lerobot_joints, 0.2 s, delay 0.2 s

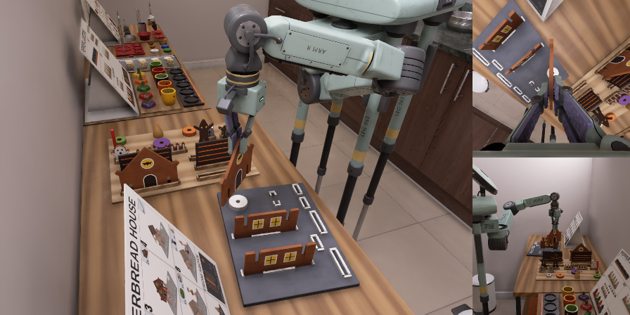R joints -70 117 73 93 61 104 -55, 681 133 219, 0 -1 -100, 40 -92 1, 7. Torso joints 574. Base. Camera 1081 579 618, -53 -61 -59, -77 64 3
{"j1.pos": -69.5, "j2.pos": 116.7, "j3.pos": 73.2, "j4.pos": 92.8, "j5.pos": 61.2, "j6.pos": 103.5, "j7.pos": -54.6, "grip.pos": 6, "t1.pos": 574.1, "forward.pos": 0.0, "left.pos": 0.0, "turn_left.pos": 0.0}

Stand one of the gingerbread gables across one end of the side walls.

{"j1.pos": -68.0, "j2.pos": 118.3, "j3.pos": 78.3, "j4.pos": 81.5, "j5.pos": 62.5, "j6.pos": 104.4, "j7.pos": -61.6, "grip.pos": 7, "t1.pos": 574.1, "forward.pos": 0.0, "left.pos": 0.0, "turn_left.pos": 0.0}
